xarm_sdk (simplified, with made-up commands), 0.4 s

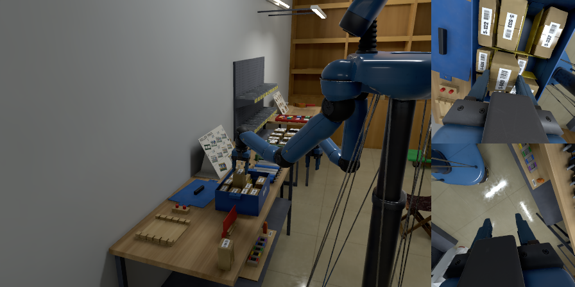R 303 -414 987, 1 -1 -100, 97 -25 1, 53. L 605 -49 1034, 9 -6 -99, -98 -19 -8, 59. Base. Camera -124 1406 1700, 49 -82 -30, -86 -51 -2
right.set_servo_cartesian([302.7, -414.3, 987.0, 179.5, 0.3, 75.3])
right.set_gripper_position(480)
left.set_servo_cartesian([605.2, -49.1, 1034.2, -175.5, -4.1, -79.2])
left.set_gripper_position(533)
base.move(0.0, 0.0, 0.0)

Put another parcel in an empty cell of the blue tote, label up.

right.set_servo_cartesian([302.7, -414.8, 986.6, 179.5, 0.3, 75.3])
left.set_servo_cartesian([603.3, -48.1, 1017.8, -175.1, -4.2, -79.2])
left.set_gripper_position(508)
base.move(0.0, 0.1, 0.0)
